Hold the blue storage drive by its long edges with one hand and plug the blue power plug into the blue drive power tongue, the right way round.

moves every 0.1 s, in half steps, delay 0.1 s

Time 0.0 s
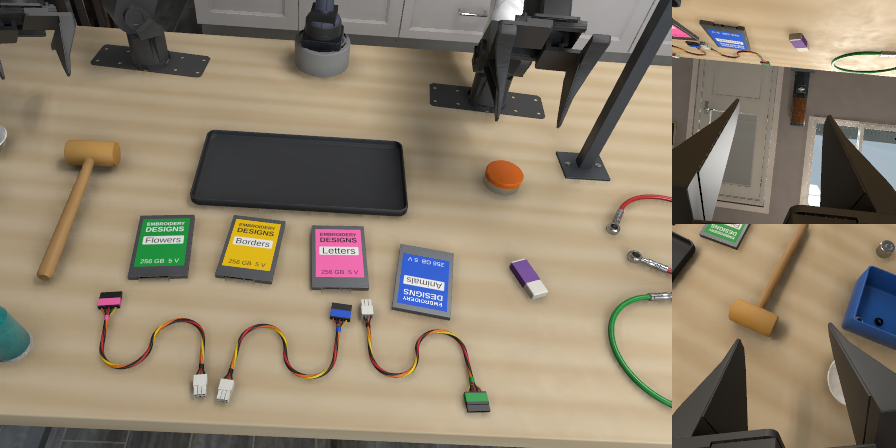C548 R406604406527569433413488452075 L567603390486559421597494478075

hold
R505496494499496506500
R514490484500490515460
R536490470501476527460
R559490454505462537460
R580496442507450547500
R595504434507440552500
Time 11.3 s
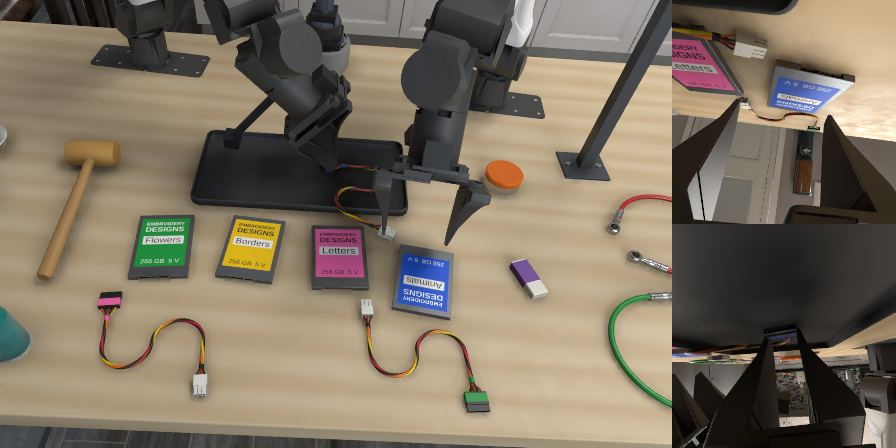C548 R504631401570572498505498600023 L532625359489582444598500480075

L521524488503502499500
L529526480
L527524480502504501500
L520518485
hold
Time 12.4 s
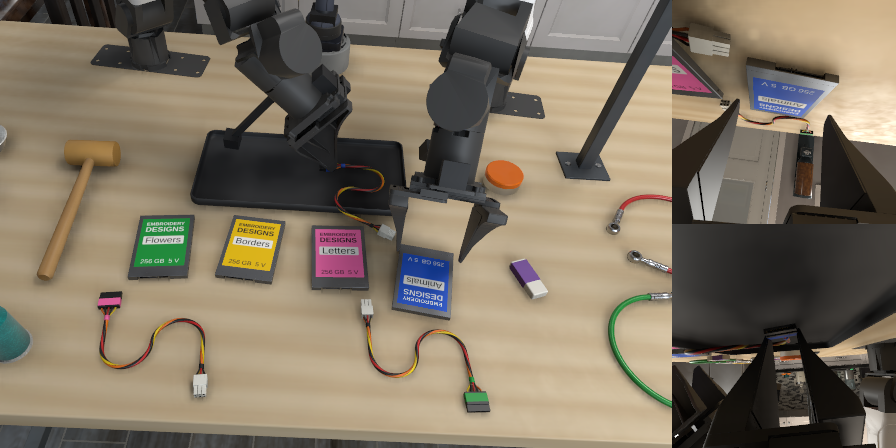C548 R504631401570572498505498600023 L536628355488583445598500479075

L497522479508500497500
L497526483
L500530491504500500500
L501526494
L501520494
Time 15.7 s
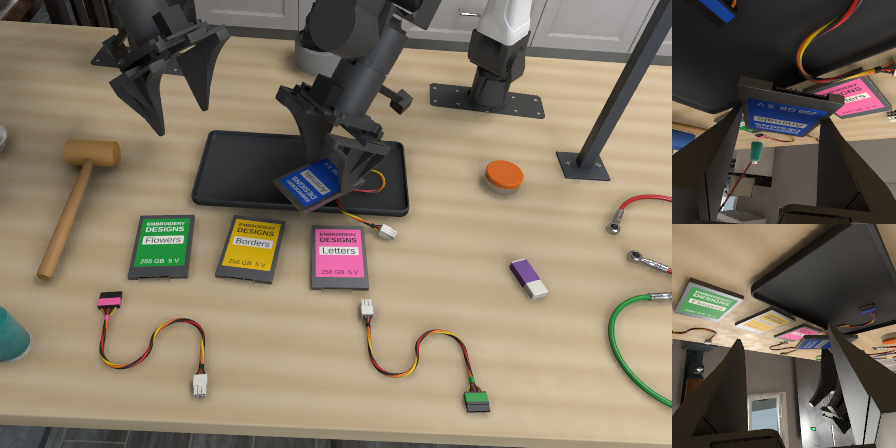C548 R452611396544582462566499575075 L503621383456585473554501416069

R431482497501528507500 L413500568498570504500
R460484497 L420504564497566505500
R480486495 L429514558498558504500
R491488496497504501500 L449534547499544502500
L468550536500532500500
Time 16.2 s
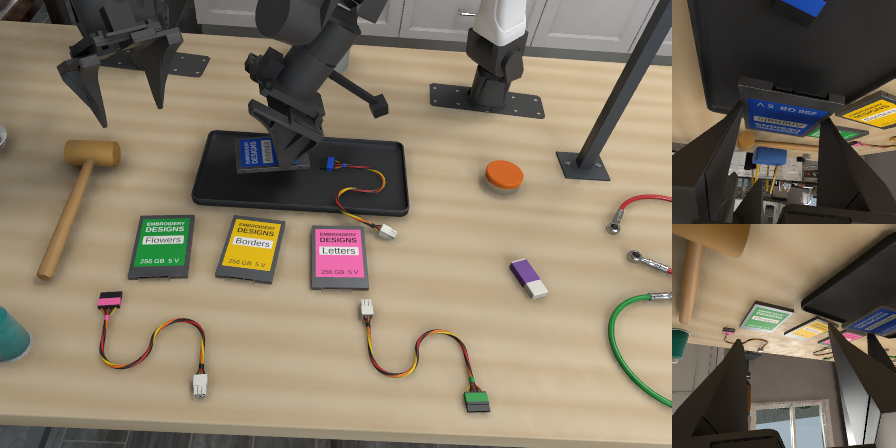C548 R438610396533584457579500561075 L487624398447585497508501400069

L480550519499518502500
L488544512
L494534508
L497526507
hold
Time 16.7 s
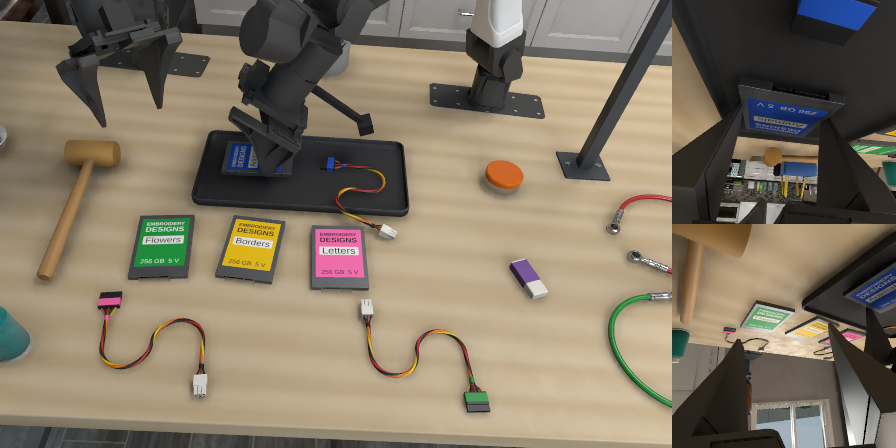C548 R438610396532584457579500561075 L483631402446584503496500400069

hold
L505522509502504496510
hold
R497490497497500501500 L505518509
R512498499500490500500 L500496504502502501500
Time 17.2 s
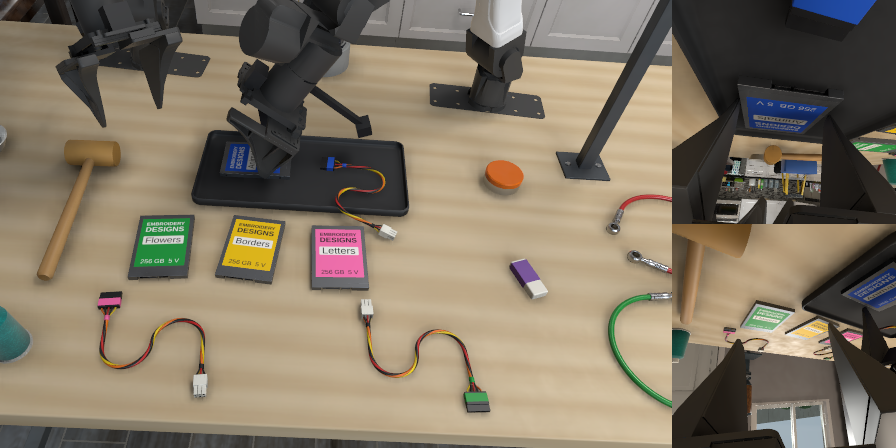C548 R438610396532584457579500561075 L482631401446584502495500400075

R530506503501476498500 L496472498498502504500
R552510507500456496500 L500452496498500504500
R575510510498436495500 L505432494
R587510516499424493500 L517416492497500507500
R595512520499418493500 L536414493
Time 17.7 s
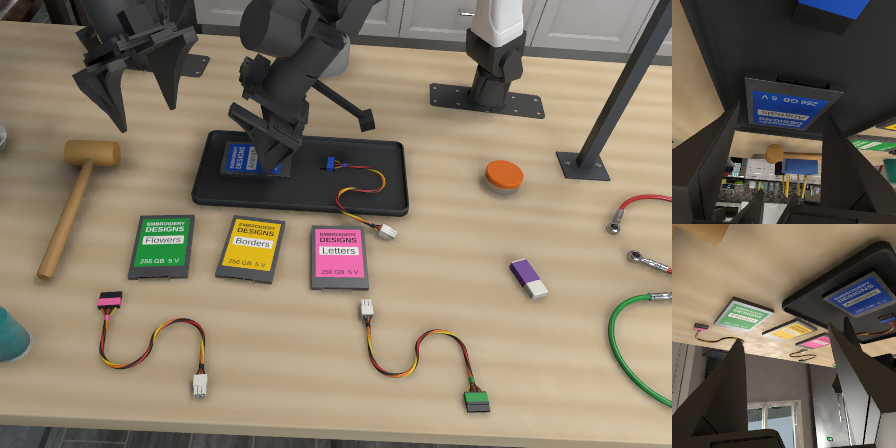C548 R445612398542584465564500577075 L484628402447585503496501400075

R592518521497418492500 L566430495498500508500
R587524521497424492500 L589454499500502509460
R570540519498440495500 L600486502500502509460
R556552517500460496500 L594510506503502508471
R538550509501478498500 L568536505
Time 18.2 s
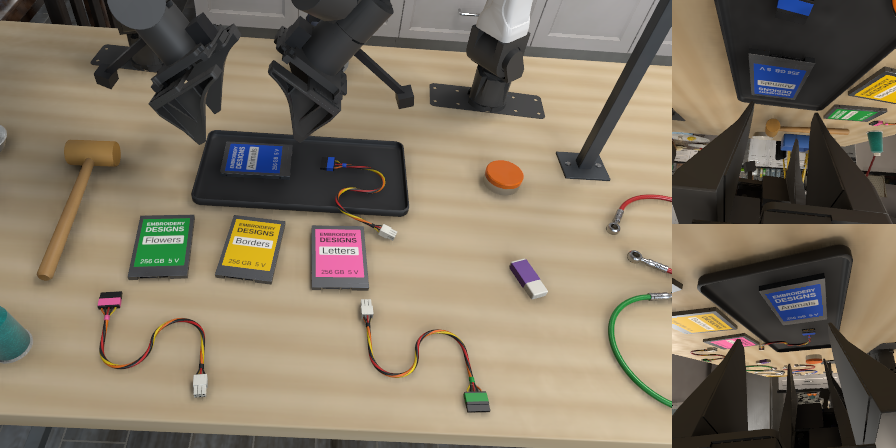C548 R463617402557582493514499599075 L497615400441581501495498400040

R521546507 L540550503504500502500
R510532507 L515548505
R506520507503498499500 L502534505502500501500
L498522504
hold
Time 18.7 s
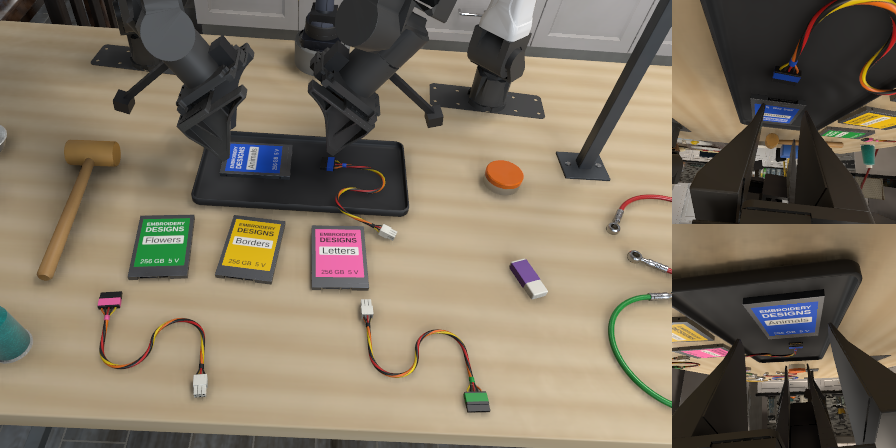C548 R467624403558581497505499600075 L505623401441580503495500400033

hold
hold
R501512503507502499500 L505522504505502498500
R498516499513504500500 L509530504507504499500
R497522501516506499500 L511534505
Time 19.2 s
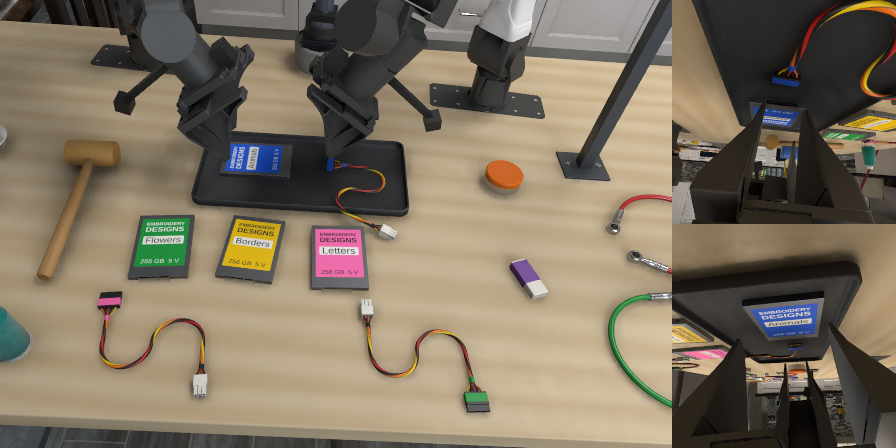C548 R467625403558581498506498600075 L505625401441580504495501400033

R496518500516506499500 L512530503506504501500
R499510497 L505522503
R502502496 L504514502504502502500
hold
hold
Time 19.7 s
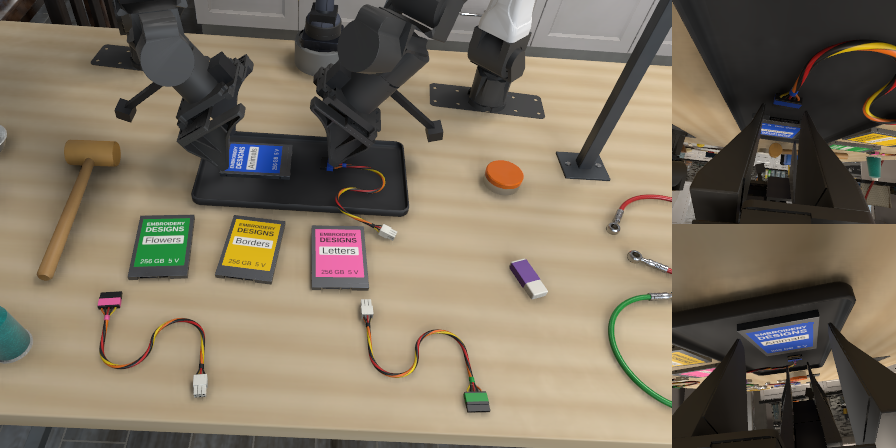C548 R466628404558582503508490599075 L507629402441580507493504400033

R504504495503502499500 L497506497502504501500
R504510495 L493506492504508502500
R505518498 L487508490504508502500
R504520500500502500500 L485508489501508503500
R503524503 L494512495502504501500
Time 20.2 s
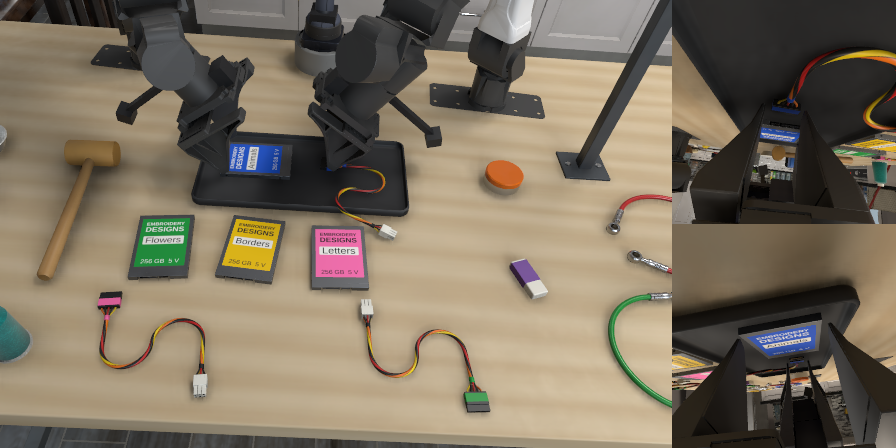C548 R467630403558582503508490599075 L506630401441580511489506401033

R501524507 L501516503503502499500
R501518507504500502500 L501514503
L501514503
hold
hold
R501514507504498502487 L501514503502502501483
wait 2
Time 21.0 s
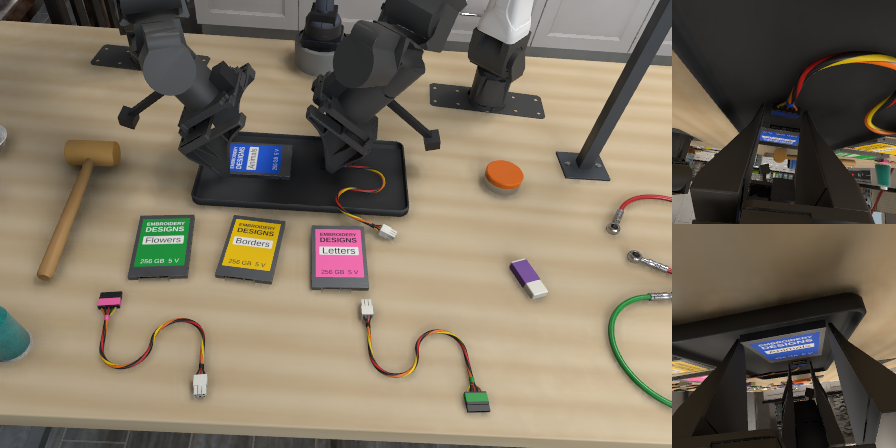C548 R467631403558582503509490599070 L506631401441580512488506401033

hold
R501504503502500501500 L502504501
R503488497498500499500 L498484495499500502500
R502472490494502499490 L498466486497502503490
R496458485492506498500 L498448471494504504500
R497442479487510499500 L499436451491506505500
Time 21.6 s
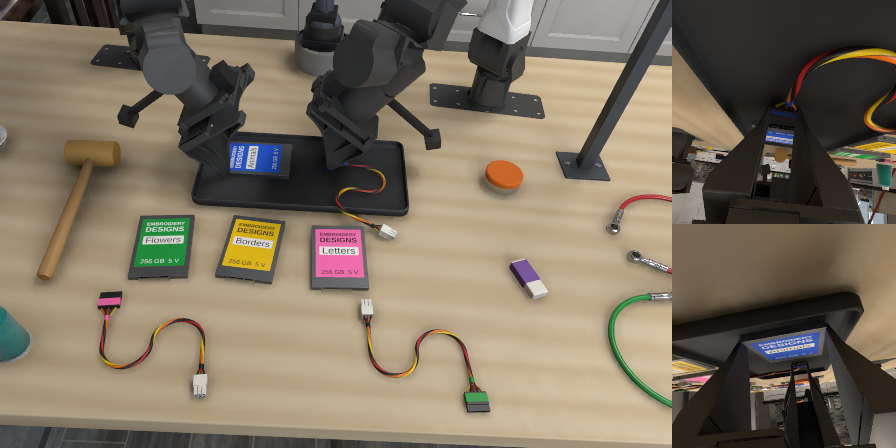C548 R467630403557582502510490599069 L506630401442580513487506401023

R501430474483512499500 L499432436491508505500
R505428469481514498500 L492440437492510503500
R512436470482514496500 L478460452496508500500
R519456478486510498500 L469478472498506499500
R523480484494506499500 L467490485
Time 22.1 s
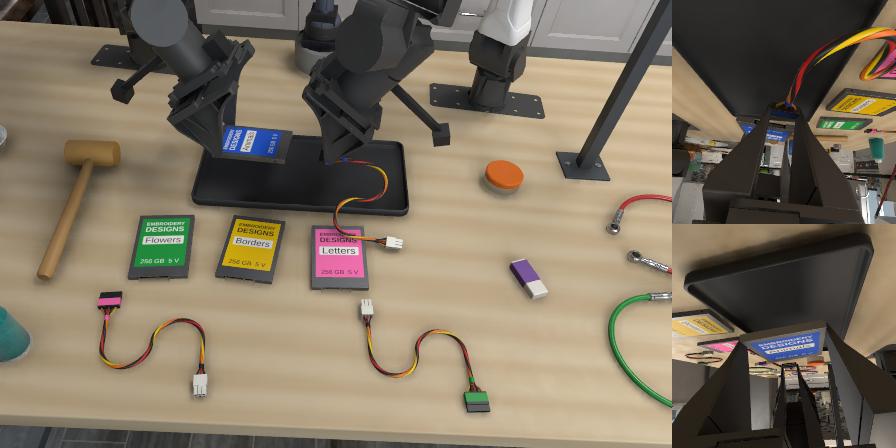C548 R467619399558581490518499598069 L504618390441580511482500402023

R519494487 L470494493497502501500
hold
R510494487496500498500
R509494486
hold
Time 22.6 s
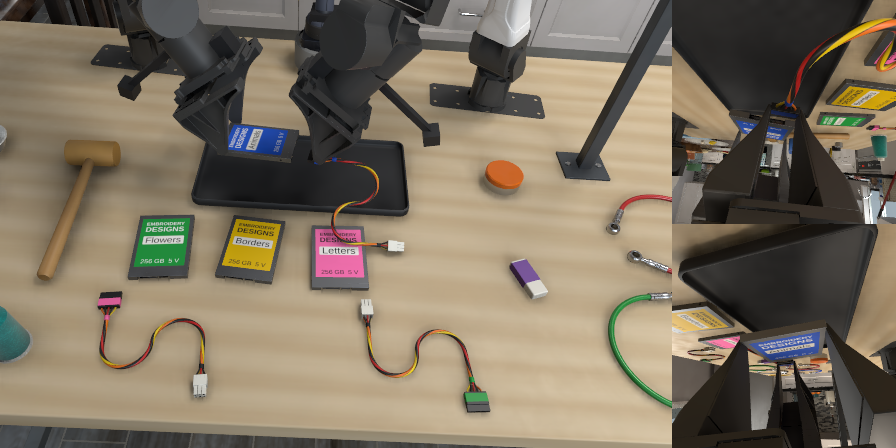C548 R469619399558581489520499598069 L501618390441580512481500402023

hold
L496496498497498501500
L503492503496496500500
L508490506492494498500
L513486510491494496500
L511486510493494497500
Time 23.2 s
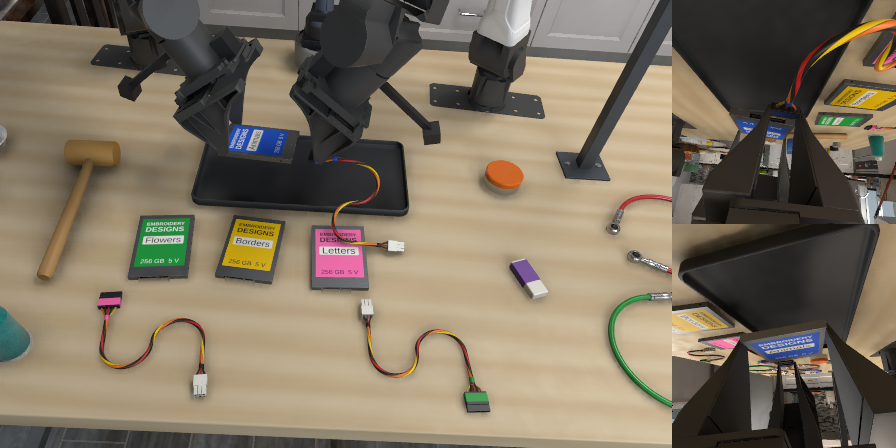C548 R469619399557581489520499598069 L501617390442581510483499402023

L506490507495496497500
L497496503
L485500500
L481500498
L478500496
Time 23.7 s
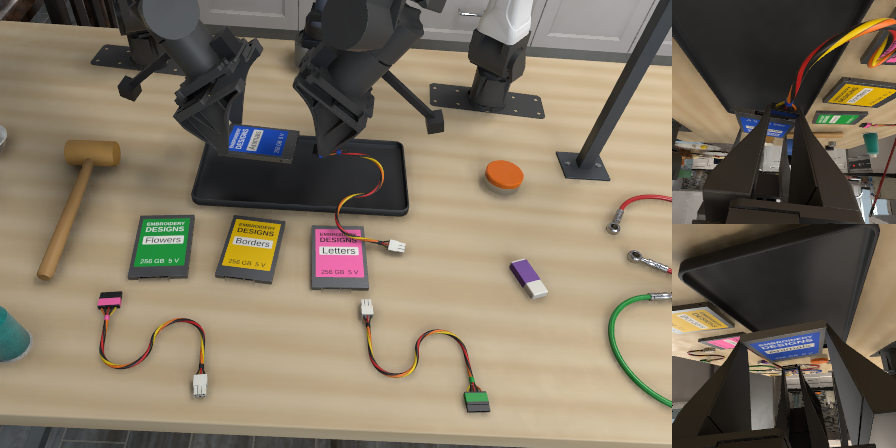C548 R469619399557581489520499598069 L502616391443582506485497401023

L478498494
L481498493
L485498493
L487498494
hold
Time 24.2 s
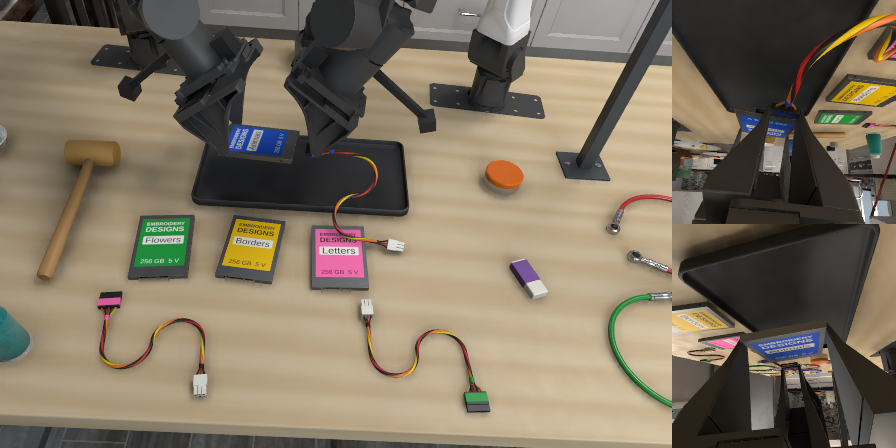C548 R469619399557581489520499598069 L500616391443582506485497401023

hold
hold
hold
L485502495
L478506494
L478508496
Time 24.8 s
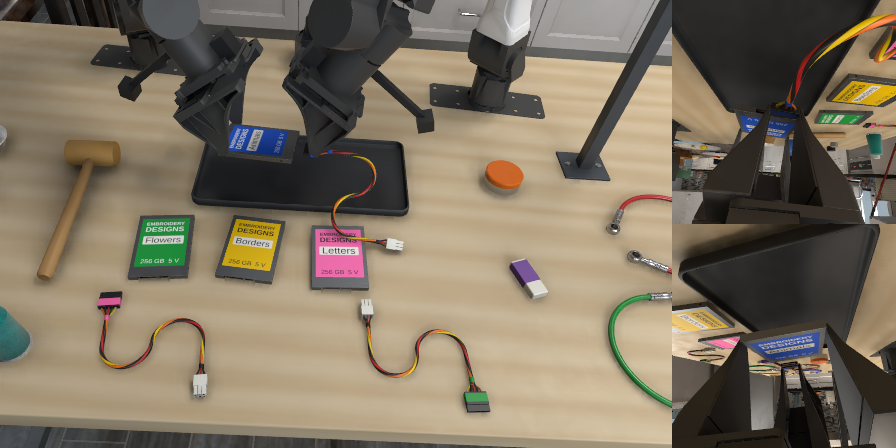C548 R469619399557581489520499598069 L499617391443582506485497401023

L480506495
L485502495
L487502494499500502500
hold
hold
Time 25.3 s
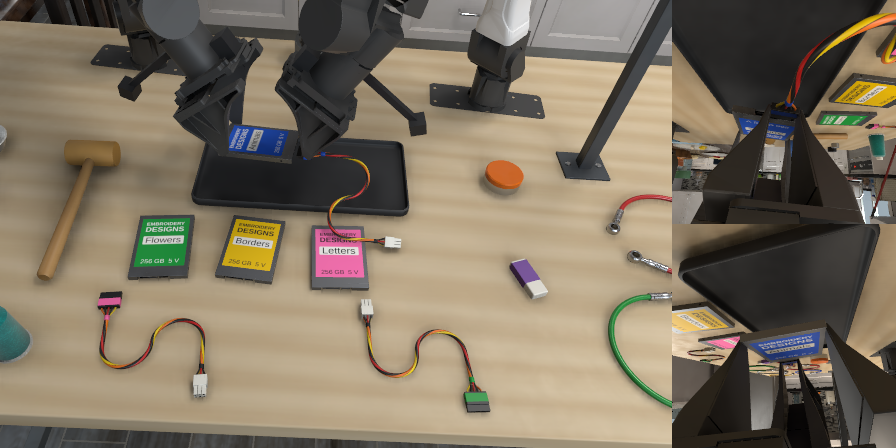C548 R469619399557581489520499598069 L497618392443582506485497401023

hold
L487498494
L485498495
L484498497498500504500
hold
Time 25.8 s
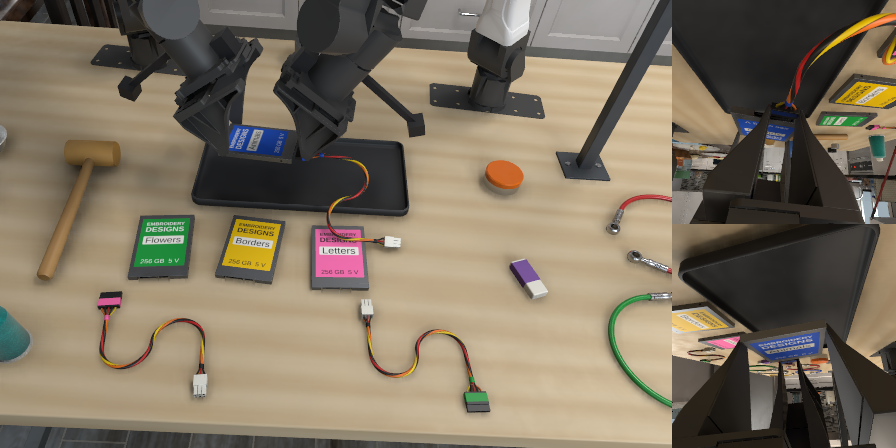C548 R469619399557581489520499598069 L497618392443582506485497401023

hold
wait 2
R531478481490494489500 L460482497495504515500
R554464474484488477500 L433468498494510528500
R579450468478482466500 L408452499492518540500
R602434461474476457500 L384434503490524550500
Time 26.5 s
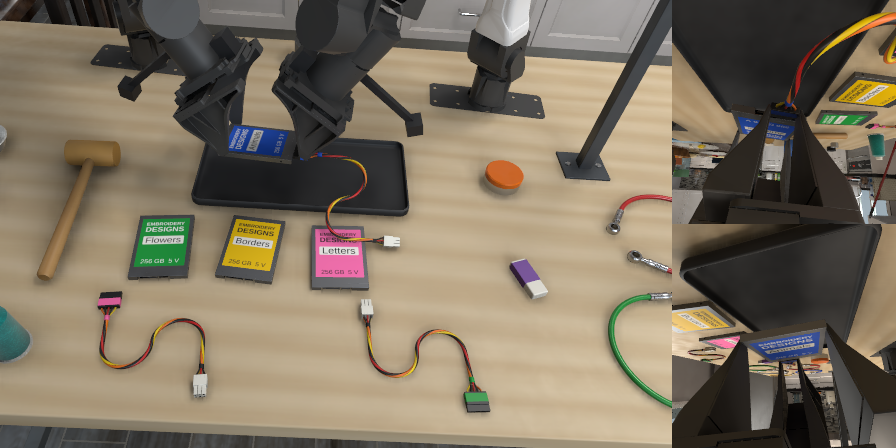C548 R470619398558581489520500598069 L496618392442581506485497401023

R623416458467468447500 L362416509487532562500
R645398453459462437500 L338396516485536575500
R664378450455454426500 L317374523485538585500
R680362449449448419500 L300356531482542595500
R682360450448446417500 L300356528478554596500
R682358450 L299358524473566596500
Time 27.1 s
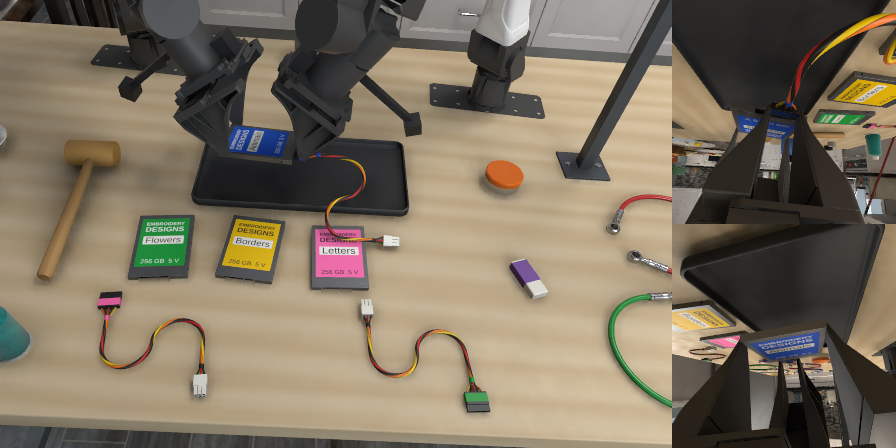C548 R471618398559580489519499598069 L494617392440580506488498401023

L300354527476558595500
L303352530482542595500
L304354528480548595500
L305356526476562595500
L305356526478560596500
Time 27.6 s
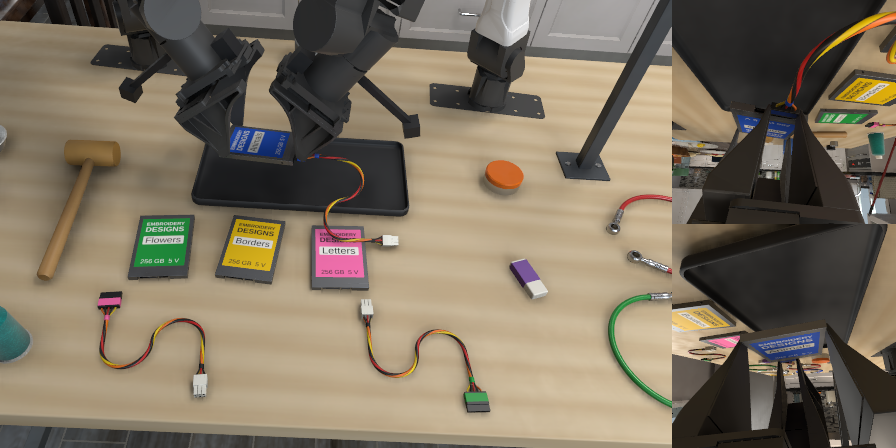C548 R471618398559580489519499598069 L494617392440580507485497401023

L304354528480552595500
L305354531482548595500
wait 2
R661376451454454428500 L324374522484542583500
R641394453459460437500 L343394515486534573500
R622412455465468446500 L365412510487528560500
R600430460472474456500 L387430507490522550500
R580446466478480468500 L410448504493516539500
R559462472482486476500 L436466501495510526500
R535476481489492486500 L460480501497504516500
R514490489495498497500 L487494500498498504500
R489500499501504507500 L513506501502494492500
R470510508507508514500 L535516501504490482500
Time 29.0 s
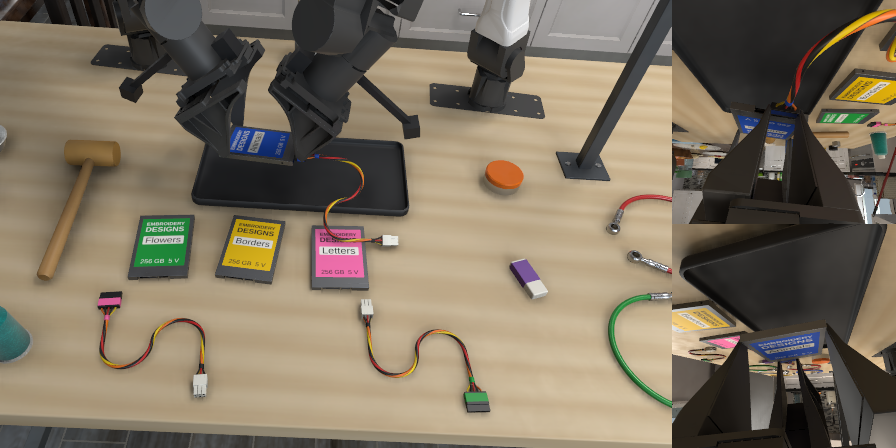C548 R470619398557581488520500598069 L495618391443582506484496401023

R466510511508508517500 L539516502504490482500
L535516505
R472510513
hold
R474510512 L532514506
R482506509507504508500 L522510506505494489500
R491502505505502504500 L511506505503496495500
R503496499500500500500 L498500504503498499500
R509492495499500497500 L490496502501498503516
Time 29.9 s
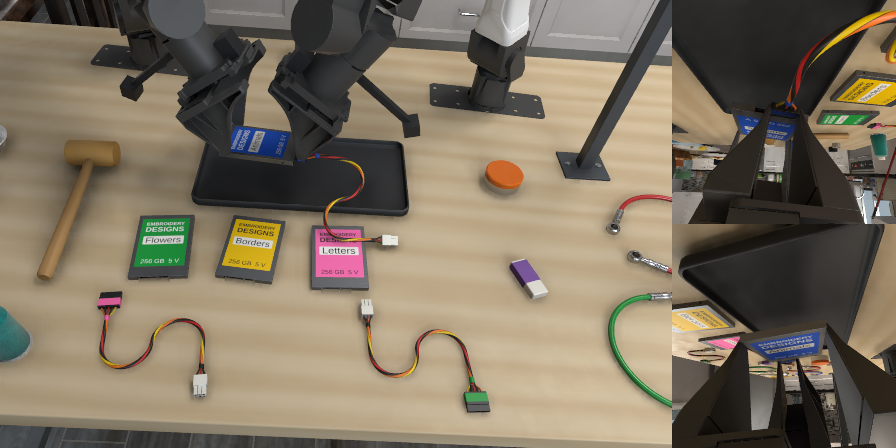C548 R469619398556582488520500598069 L495618391443582506485496401023

R510492493497500497500 L491494500501498503500
hold
R506492492497500497500 L492496498
L492494498
L497482497498500504500
R507496494499498497500 L504468495
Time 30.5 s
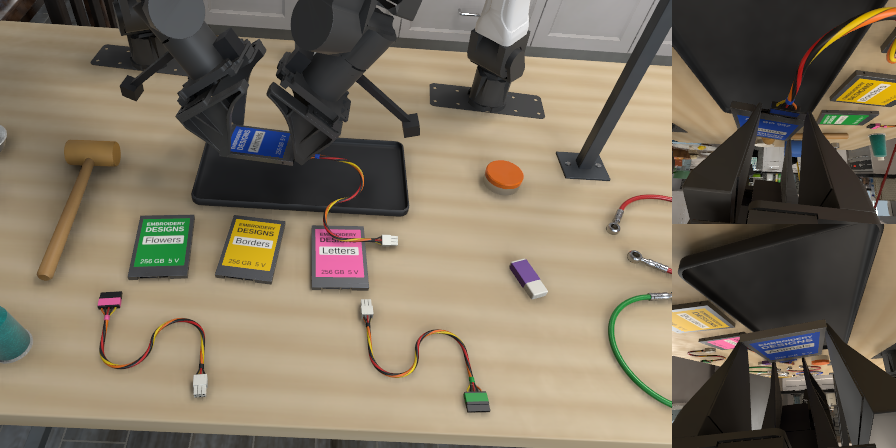C548 R470619398556582488520500598069 L495618391443582506485497401039

R499510506505494498500 L512454497498500504500
R493526521512490497500 L524446496498494504500
R487538529517486497500 L548450496499484502500
R486548531517484497500 L571458500503472499500
R488552525515486496500 L595468500503460497500
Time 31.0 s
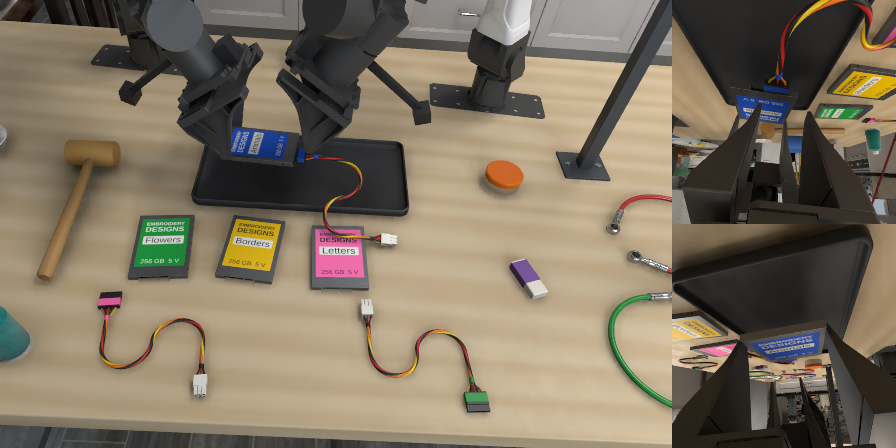C548 R468622400557582495516496599069 L499613391443582504488497401039

R494550517509488495500 L614478502504450495500
R498542508 L624482503505444494500
R503532503 L627482502507444494500
R504522502 L617482504506448496500
R502516501 L608484506506452496500
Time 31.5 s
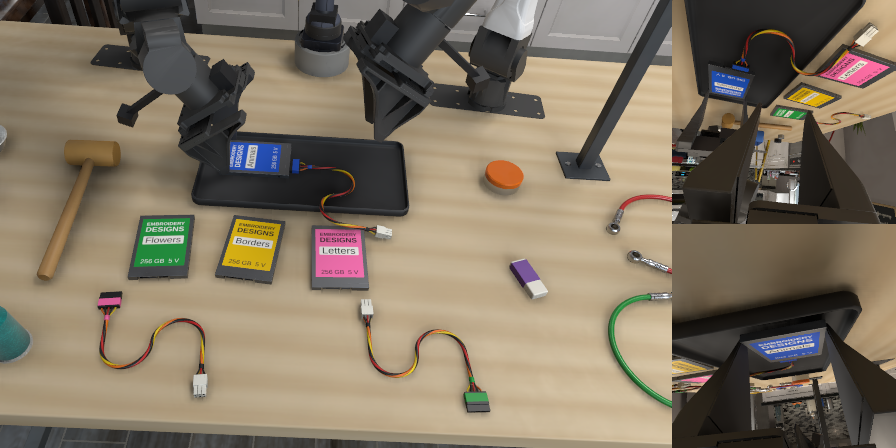C548 R467631403557582503509490599069 L521606389446583486523498403039

R500516504 L584488508503462497500
L562494509503472497500
L538498509
hold
hold
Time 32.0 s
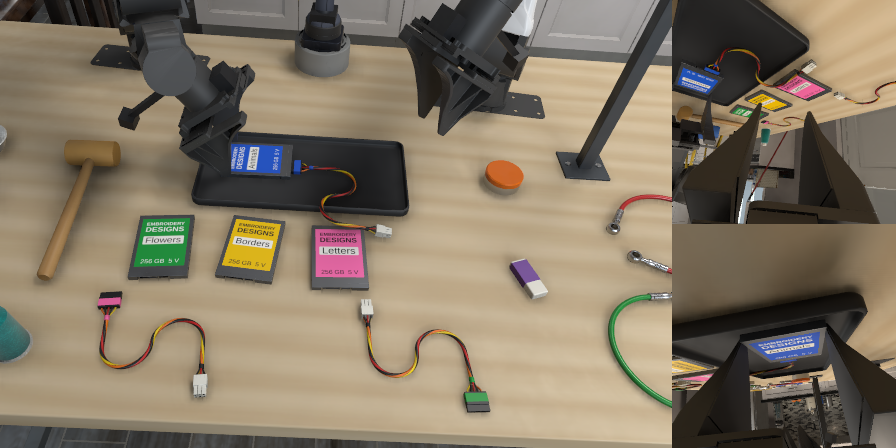C548 R467631403558581503509490599069 L537603389451584474546499411039

L508504506503496499500
hold
R500514504503500499510
hold
R497512505
R498494499501500498500
